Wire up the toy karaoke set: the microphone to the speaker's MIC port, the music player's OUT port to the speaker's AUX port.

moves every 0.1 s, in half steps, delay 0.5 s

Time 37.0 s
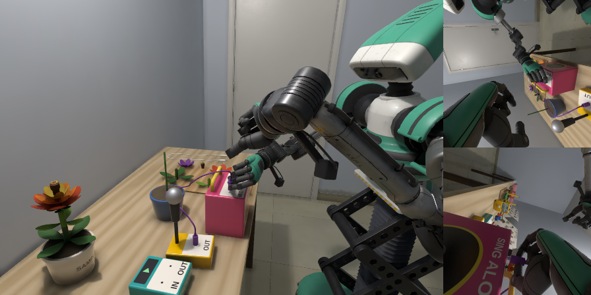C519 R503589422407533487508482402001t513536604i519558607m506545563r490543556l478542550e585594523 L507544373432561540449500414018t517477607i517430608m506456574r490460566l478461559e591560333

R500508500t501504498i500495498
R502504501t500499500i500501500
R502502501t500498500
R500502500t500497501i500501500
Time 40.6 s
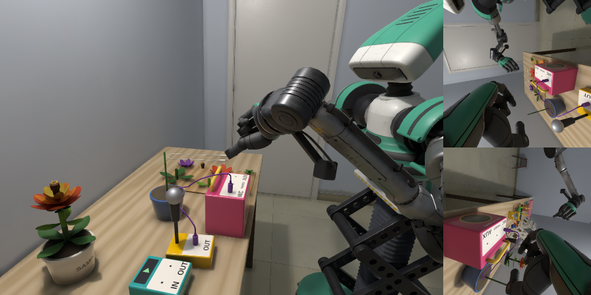C519 R518570459419557486517500401017t516524606i517570608m506544574r490540566l479539559e591568556 L507544373432561540449500414018t517477607i517430608m506456574r490460566l478461559e591560333

R497538418500508508500
R487542424499508510500
R470546434497506510500
R454544448498506508500
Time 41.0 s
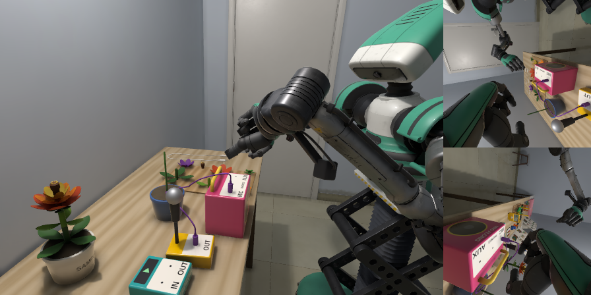C519 R520575443417555489514500401016t517525607i517569608m506544574r490540566l479539559e583575545 L507544373432562540449500414018t517477607i517430608m506456574r490460566l478461559e591560333

R447534467
R451522483
R460510493
R469504498
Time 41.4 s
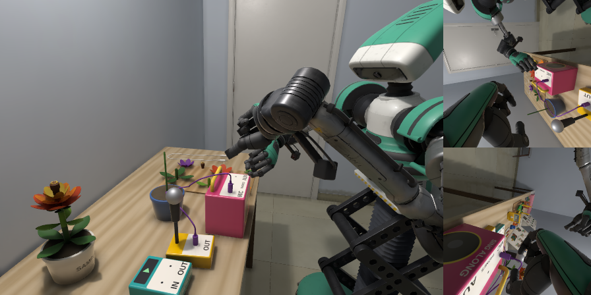C519 R516584427414550493508500400016t517525607i517569608m506544574r490540566l479539559e579583529 L507544373432562540449500414018t517477607i517430608m506456574r490460566l478461559e591560333

R484502500
hold
hold
Rm500500501
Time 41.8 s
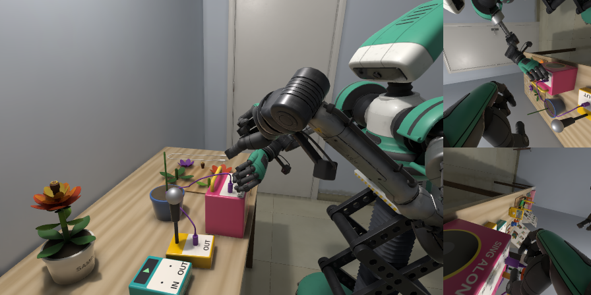C519 R506589422413549495506500400016t517525607i517569608m506544574r490540566l479539559e577584523 L507544373432561540449500414018t517477607i517430608m506456574r490460566l478461559e591560333

Rt501502500i501497500
Rt501504500i501495500
Rt501505500i501495500
Ri500495500
Rt500502499i500495500
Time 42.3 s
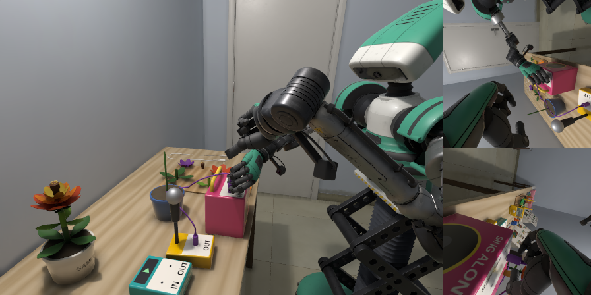C519 R503589422413549494506500400016t517525607i517569608m506544574r490540566l479539559e576584522 L507544373432561540449500414018t517477607i517430608m506456574r490460566l478461559e591560333

Rt500502499i500495500
Rt500502500i500497500
Rt500503500i500500499
Rt500504500
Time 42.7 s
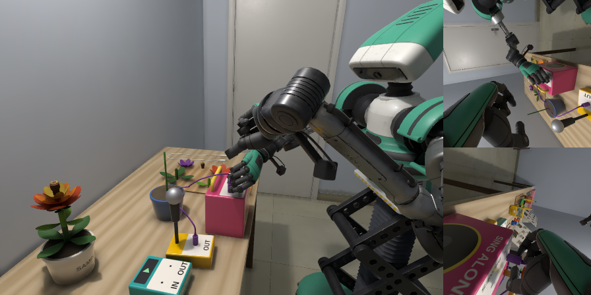C519 R503589422413549494506500400009t518529607i518563608m506543574r490540566l479539559e576584522 L507544373432561540449500414018t517477607i517430608m506456574r490460566l478461559e591560333

Rt500504500
Rt501502498i501496498m500500499
Rt501508495i502489495m500500497r500500498l500500498
Rt502514491i503484491r500500497
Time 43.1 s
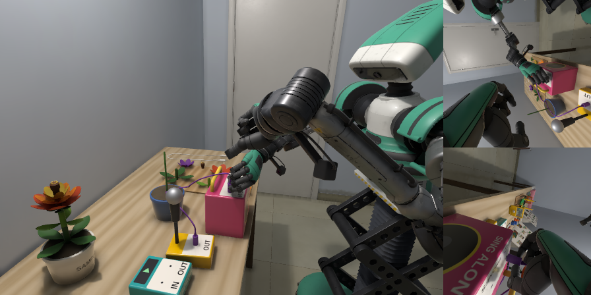C519 R503589422413549494506500400004t517532607i518561608m507543575r490540566l479539559e576584522 L507544373432561540449500414018t517477607i517430608m506456574r490460566l478461559e591560333

Rt501516491i503484491m500500497r500500497l501500497
Ri503484491m500500497r500500497
R501506502t501516491m500500497r500500497l501501498
R499510502m500500497r500500497l500500498
R499514502m500500497r500500497l500500498
R499520502
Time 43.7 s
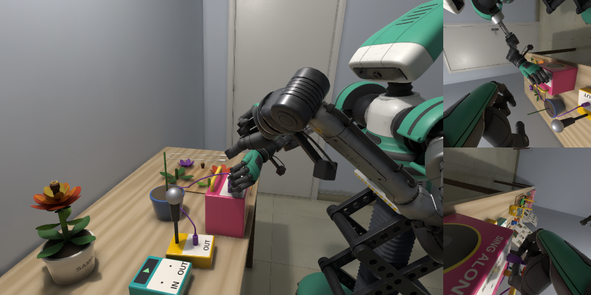C519 R503589422413548494506500400001t518535605i520559607m507544572r490540564l479539558e576584522 L507544373432561540449500414018t517477607i517430608m506456574r490460566l478461559e591560333

R499524504m500500497r500501497l500501498
R497526503
Rm500500497l500501498
hold
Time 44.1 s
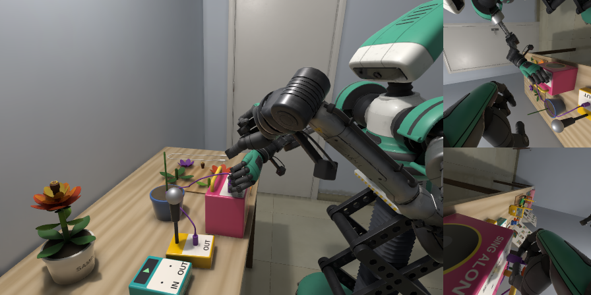C519 R503589422412548494507499400001t517536605i518559607m507544568r490540560l479540555e576584523 L507544373432561540449500414018t517477607i517430608m506456574r490460566l478461559e591560333

Rm500501498r499501499l500501499
hold
Rt503511494i502487493
R499516502t501504498i501495498r501500500
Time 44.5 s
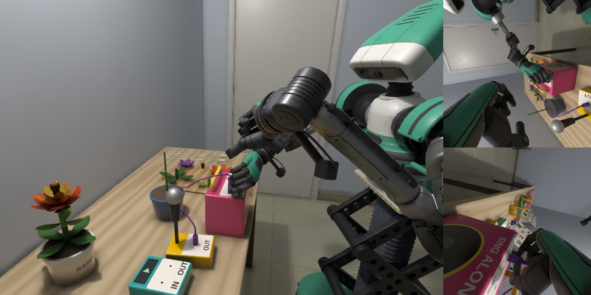C519 R503591422412548493507499400001t516536605i518559607m507544565r490541558l479541553e577585523 L507544373432561540449500414018t517477607i517430608m506456574r490460566l478461559e591560333

R499512502t500499500i500500501m500499501r501499501l500499500
R499506502i500501500
R499500502t501498501i500501499
Rt501497502i500502499
R502496501t500493500i499505499m500500502r500500501l501500501
R516496502t501492500i499509500m500499506r499500503l501498503
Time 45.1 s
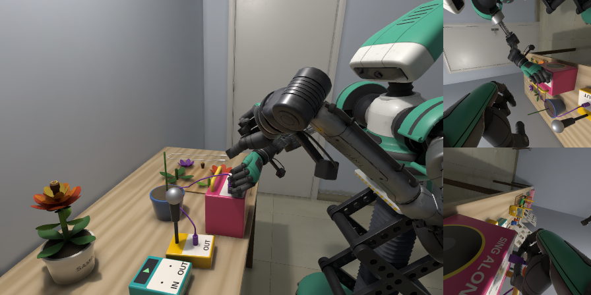C519 R504591422413548494507499400001t514535604i518560608m507545563r490541557l478542551e577585523 L507544373432561540449500414018t517477607i517430608m506456574r490460566l478461559e591560333

R532494503t501493500i499507500m500499507r500499504l501499505
R548490507m500500506r499501505
R557482513t501498501m500501505r500501504l500500502
R561468527i500499500r500501503l500500502
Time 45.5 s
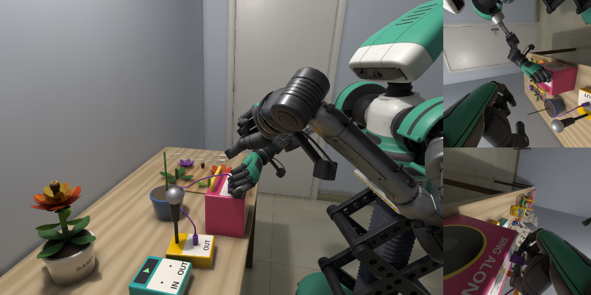C519 R503591422413549494506500400005t515533606i518563607m507544564r491540557l478541551e577585523 L507544373432561540449500414018t517477607i517430608m506456574r490460566l478461559e591560333

R559456541501498498500r500500502
R543450557502494494500r500500502l500500502
R522448570503492490500l500500502
R503450580501492490500
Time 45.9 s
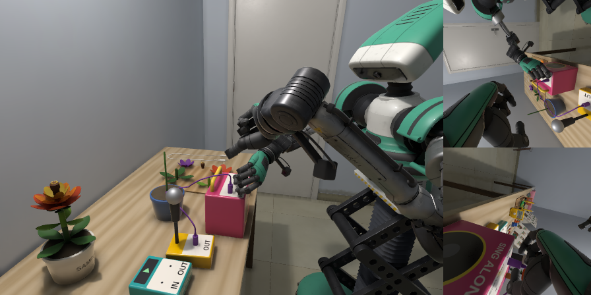C519 R511590423413549494507500400017t516525606i517571607m507543571r490540562l479540556e579586526 L507544373432561540449500414018t517477607i517430608m506456574r490460566l478461559e591560333

R492456583501492490500
R483464587500494492500
R477470587502494494500
R478478575502496494500
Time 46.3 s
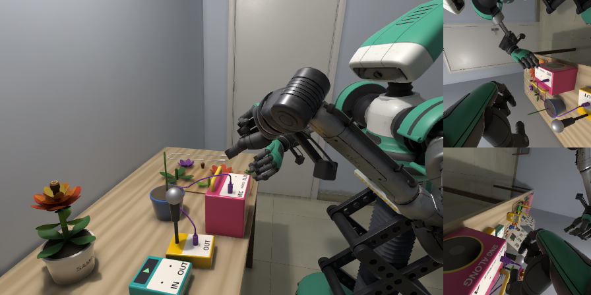C519 R522580433414550492510500400017t517524606i517570607m507544574r490541565l479539558e582581538 L507544373432561540449500414018t517477607i517430608m506456574r490460566l478461559e591560333

R481486557
R487494532
hold
R500498500500500500500
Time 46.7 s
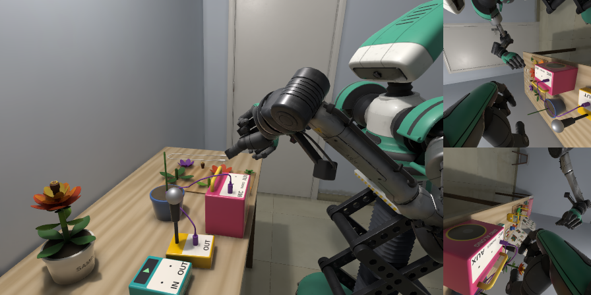C519 R521572451418556488515500401017t517524606i517570607m507544574r490541566l478539559e589571553 L507544373432561540449500414018t517477607i517430608m506456574r490460566l478461559e591560333

hold
hold
B501496499
B503487498
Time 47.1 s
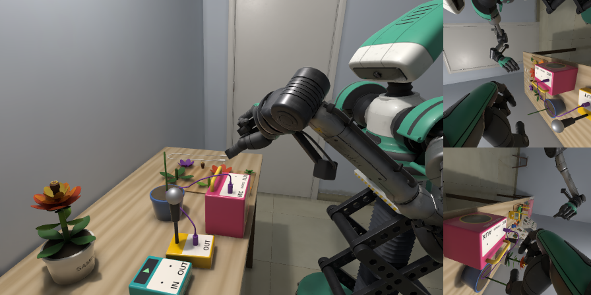C519 R518570461419557487516500401017t517524606i517570607m507544574r490541566l478539559e592568557 L507544373432561540449500414018t517477607i517430608m506456574r490460566l478461559e591560333

B506478497
B508469496
B510461495
B512454494
R501500504 B514447492
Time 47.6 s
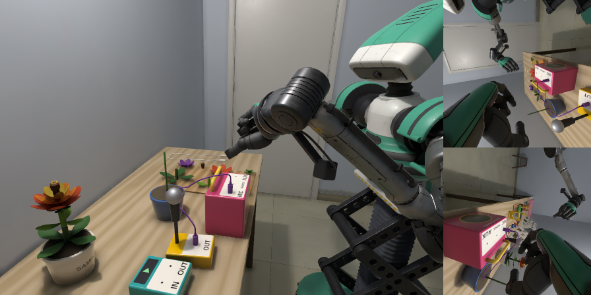C519 R518569461419557487516500401017t517524606i517570607m507544574r490541566l478539559e592568560 L507544374432561540449501414018t517477607i517430608m506456574r490460566l478461559e590560336

B515442491
B516438491
B517434491
B517432490
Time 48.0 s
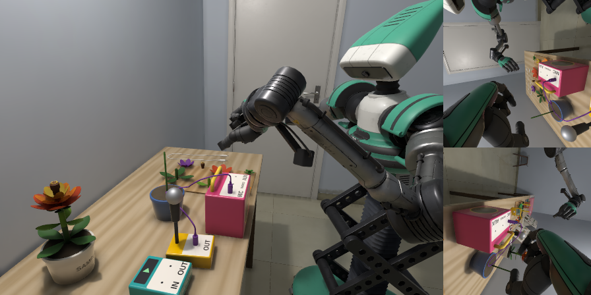C519 R514570478419557488515500401017t517524606i517570607m507544574r490541566l478539559e590568577 L502544391433561541448500415018t517477607i517430608m506456574r490460566l478461559e585560353

B517433490
B517434491
B516436491
B515439491
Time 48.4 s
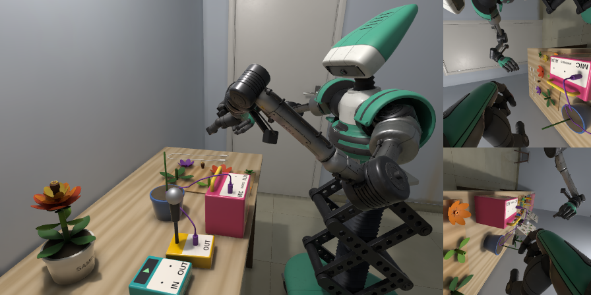C519 R509570508419557490512500401017t517524606i517570607m507544574r490541566l478539559e587568605 L494544420434561543446500416018t517477607i517430608m506456574r490460566l478461559e576560381

B514444492
B513450493
B511458494
B509465495
